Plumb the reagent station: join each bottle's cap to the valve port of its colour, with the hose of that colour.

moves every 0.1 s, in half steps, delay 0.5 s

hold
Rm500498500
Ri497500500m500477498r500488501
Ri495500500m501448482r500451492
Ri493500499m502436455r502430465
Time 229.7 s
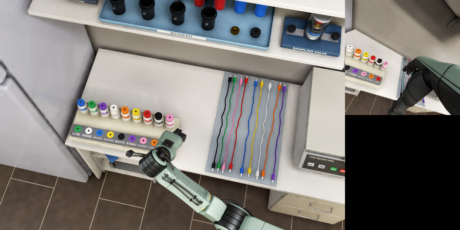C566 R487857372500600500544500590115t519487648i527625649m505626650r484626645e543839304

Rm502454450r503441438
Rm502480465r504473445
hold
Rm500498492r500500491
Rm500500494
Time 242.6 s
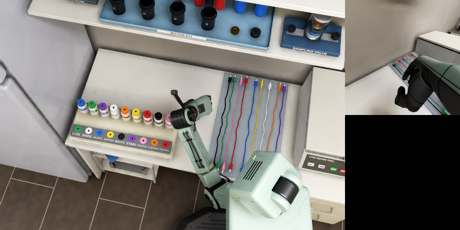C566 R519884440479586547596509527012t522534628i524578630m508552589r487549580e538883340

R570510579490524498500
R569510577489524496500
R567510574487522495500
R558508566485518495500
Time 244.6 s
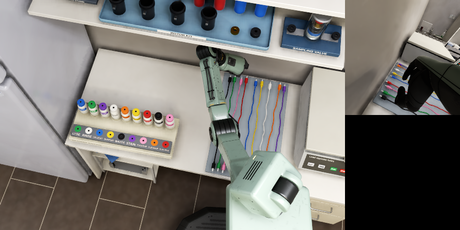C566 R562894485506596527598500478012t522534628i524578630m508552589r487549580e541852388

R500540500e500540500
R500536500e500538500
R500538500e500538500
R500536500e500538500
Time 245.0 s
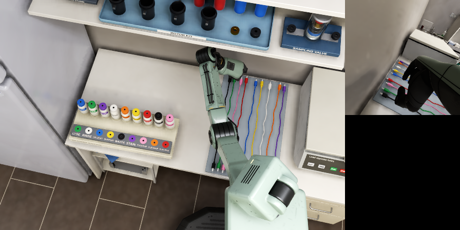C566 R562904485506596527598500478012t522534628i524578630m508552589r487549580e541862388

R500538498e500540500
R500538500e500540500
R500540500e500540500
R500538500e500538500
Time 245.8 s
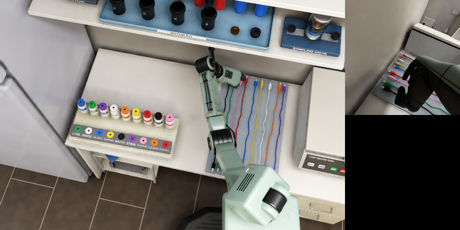C566 R562922485506596527598500478012t522534628i524578630m508552589r487549580e541879388

R500528500e500538502
R500516500e500530502
R500506500
hold
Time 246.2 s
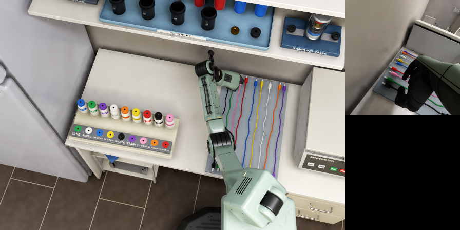C566 R562930485506596527598500478012t522534628i524578630m508552589r487549580e541887388

hold
hold
R501506506
R501510516502502498500
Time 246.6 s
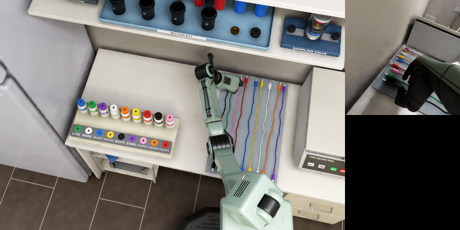C566 R561934485506596527598500478012t522534628i524578630m508552589r487549580e541894389

R503512527
R502516533502500498500
R502520529
R500520520502500500500
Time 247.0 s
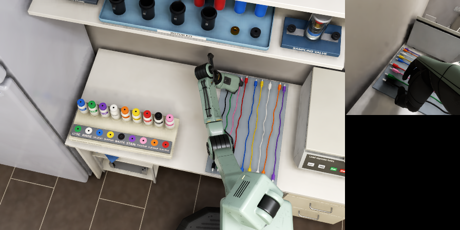C566 R562935486506596527598500478012t522534628i524578630m508552589r487549580e541893389

R496516511
R491514504
R483510503
R481510504
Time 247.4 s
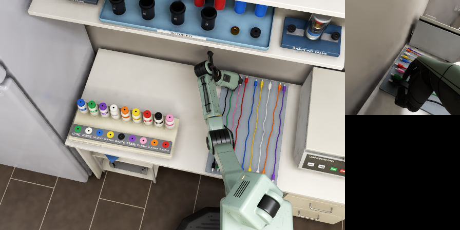C566 R562938492507596528597500477012t522534628i524578630m508552589r487549580e541886394

R483508505i499501500
R487510504
R491512502500500500500
R494512501
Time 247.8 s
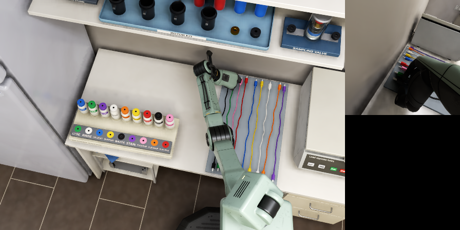C566 R560941494507596529597500477012t522534628i524578630m508552589r487549580e540883396

R498510502
Ri500500501
R500504500
hold
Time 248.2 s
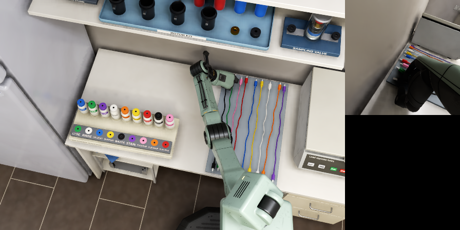C566 R557942495508595529597499477012t522534628i523579630m508552589r487549580e538880397

hold
Rt500501500i499500501
Rt500504500i500497501
Rt500505500i500496501
Ri500496501
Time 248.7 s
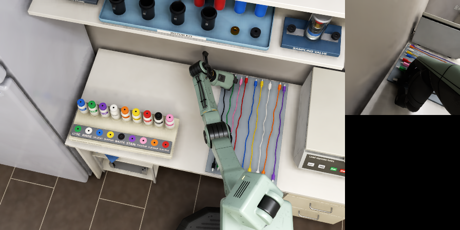C566 R557943495507595529597500477012t522534628i523578630m508552589r487549580e538880397

Ri500496501
Rt500501500i501496501
Rt500501500i501496500
Rt500497500i500500501
Rt501506497i501494497m500500499r500500498
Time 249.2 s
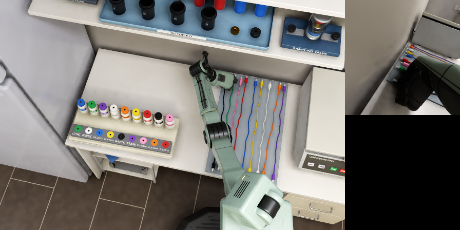C566 R557943495507595529597500477006t522538629i524574630m508552589r487549580e538880397

Rt502517491i503485491m500500496r500500496
Rt503525485i504478485
Rt503524486i503480487m500500496r500500496
Rt504525487i502479488m500500496r500500497
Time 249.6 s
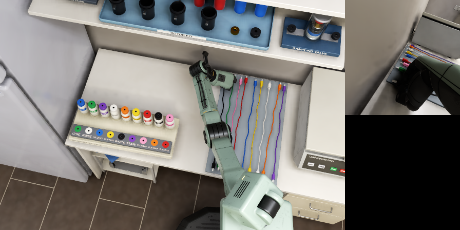C566 R557943495507595529597500477004t522538629i525571630m508552589r487549580e538880397

Rm500500496r500500497
Rm500500496r500500497
Rt504524486m500500496r500501497
hold
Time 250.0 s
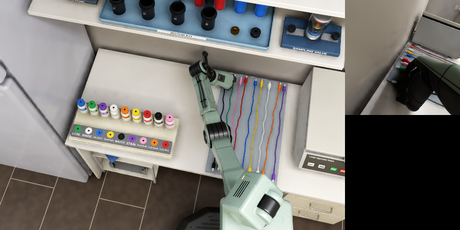C566 R557943495507595529597500477000t522541627i526568628m508553585r487549576e538880397

Rm500500497r500501497
hold
R500494498m500501498r500501497
R500480498
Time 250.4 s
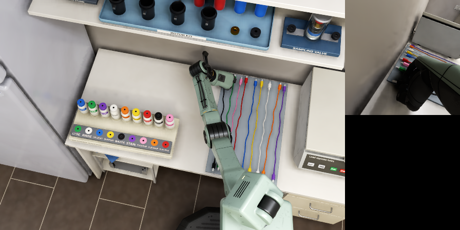C566 R557943495507595529597500477000t522541628i525568629m508553580r487549572e538880397

R500466502t504522487i504481488m500501498r500501498
R500464500t503517491i503484490m500501497r499501498
R500476500t503512493i503487492
Rt502509495i502490494r500502499
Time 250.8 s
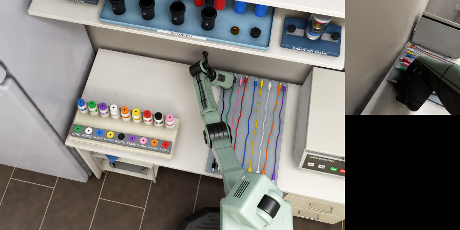C566 R557943495507595529597500477000t522541628i525568629m508553577r487550569e538881397

Rr500501500
Rm500500501
hold
R500498500
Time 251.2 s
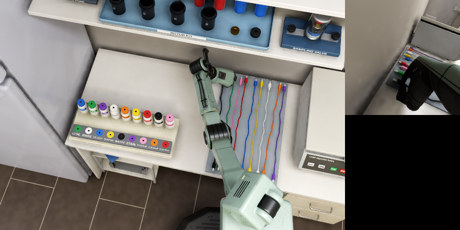C566 R557936495507595529597500477000t523542628i526568630m508554574r486551566e538881397

R500492500e500492500
R500478500e500476500
R500462500e500462500
R500450500e500458500
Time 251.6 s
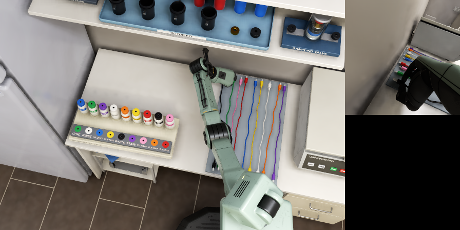C566 R557936495507595529597500477001t523542627i525568630m508554574r486553566e538881397

R500450498e500460500
R500456498e500460500
R500468500e500458500
R500484500e500470500
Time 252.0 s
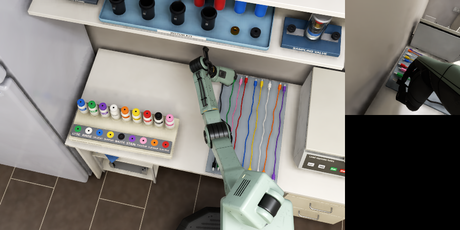C566 R557931495507595529597500477001t523542627i525568630m508554575r486553566e538877397

R500496500
hold
hold
hold
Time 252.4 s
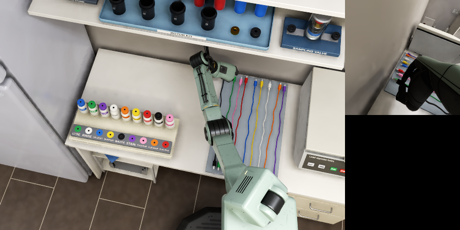C566 R557922495507595529597500477001t523542627i525568630m508554575r486553566e538868397

R494496487504496499500
R491496474509492496500
R487498463512490492500t501511495i502489493m500500501r500499501
R482494456512488490500t502514494i503487492
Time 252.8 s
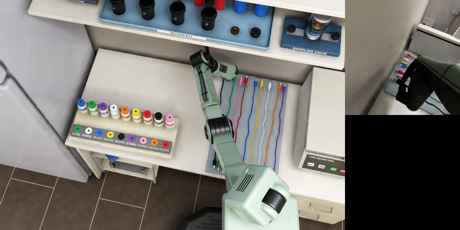C566 R557921495507595529597500477001t523542627i525568630m508554575r486553566e538866397

R479494451510486490500t502516492i503484490
R479494449510486490500t503519490i504482488
R477492439507484485500t503521488i503480486
R469490420502480478500t503523486i503478484
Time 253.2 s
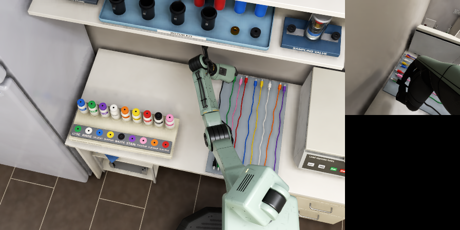C566 R555920490508593535598498482001t523542627i525568630m508554575r486552566e537878388

R460486404499476473500
R455484395496474469500
R453484389490472466500
R451484386487474463500
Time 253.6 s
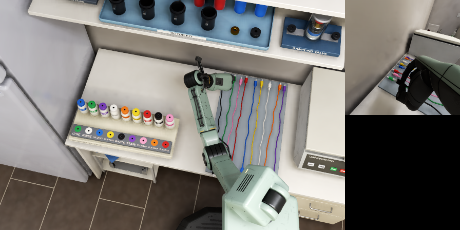C566 R551918479512590542599490493000t523542628i525568630m508554576r486552567e536893373

R451484386485474462500
R451484386485474462500
R451484386485474460500
R451484386484472458500
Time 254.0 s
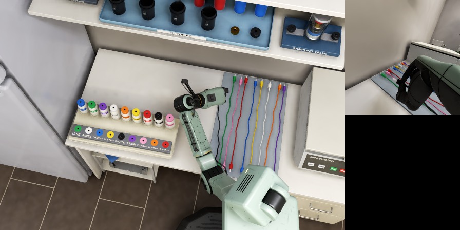C566 R542915457523587543594469513000t523542628i525568630m508554576r486552567e535905351

R451486386482472458500
R451486388484472456500
R452486393486472457500
R443488405486466458500
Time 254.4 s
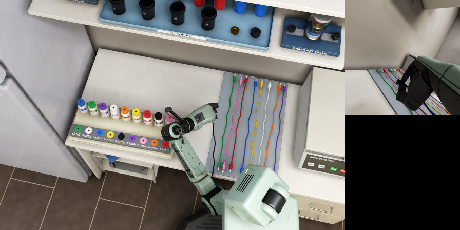C566 R532910432539582541577446535000t523542628i525568630m508554576r486552567e538912331

R432490421483462460500
R417494447481456464500
R400494468480452468500
R390494480480452468500
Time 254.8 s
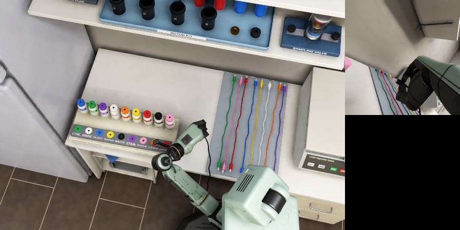C566 R522906407555571543546431555000t523542628i525568630m508554576r486552567e545915317

R385496484480450468500
R381496485483450464500
R379494484485452462500
R377496484489452461500
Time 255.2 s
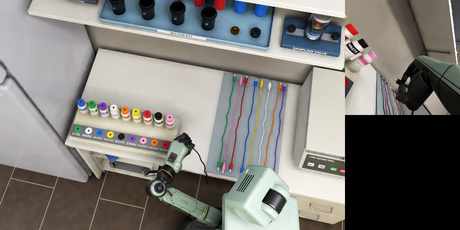C566 R504904395558561554505431572000t524542628i525568630m508554576r486552567e549916312

R375496484494452460500
R375496484496454458500
R377498484498456459500
R377498484502458458500
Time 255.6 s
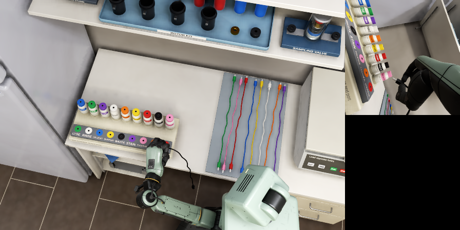C566 R479902392553553566462446575000t524542628i525568630m508554576r486552567e542915313

R379496484504458458500
R396492490505462462500
R423488497507466467500
R480478510505472474500
